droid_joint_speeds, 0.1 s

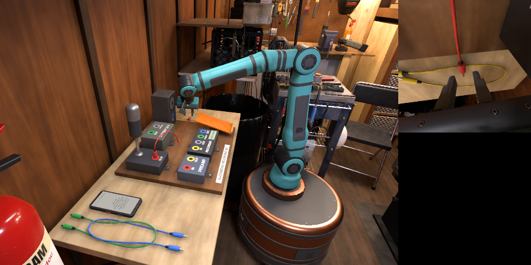R joints -40 2 106 -30 77 105, 580 302 50, 27 -40 -88, 84 55 1, 31. Camera -137 1185 596, 51 -70 -51, -80 -60 2

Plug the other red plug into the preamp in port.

[-0.05, 0.08, 0.10, -0.18, 0.00, 0.18, 0.72]
